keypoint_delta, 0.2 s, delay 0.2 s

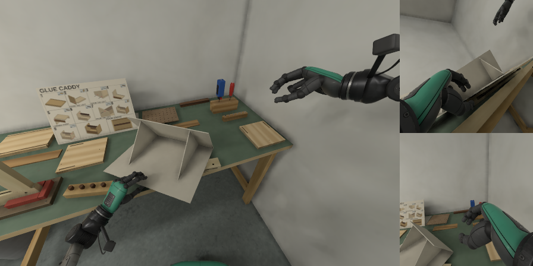R 229 184 386, -72 64 25, 7 -29 96, 28, tips 15 25 124, 24 68 126, 6 69 125, -10 40 66, -21 39 60. L -233 522 294, 50 46 74, -20 89 -42, 30, tips 15 -25 125, 24 -69 125, 6 -69 125, -10 -40 66, -21 -39 60. Base. Head 0 39. Camera 558, 0 66 75, 100 0 0

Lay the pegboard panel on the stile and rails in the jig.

R500500500t500500500i500500500m500500500r500500500l500500500 L500499499502492504498509496t500494500i500504500m500504500r500500501l501501499 E500500
